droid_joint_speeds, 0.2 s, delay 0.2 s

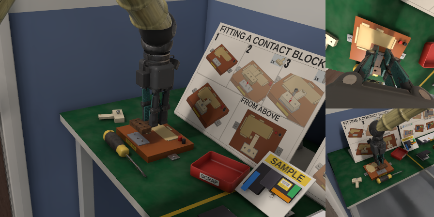R joints 147 9 15 97 -19 -53 37, 770 -162 76, 0 0 -100, -28 -96 0, 17. Torso joints 408. Base. Camera 48 -749 529, 72 56 -42, 63 -78 4

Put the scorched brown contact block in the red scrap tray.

[-0.07, 0.60, 0.22, 0.05, -0.66, -0.25, -1.74, 1.00, 0.007, 0.000, 0.000, 0.00]
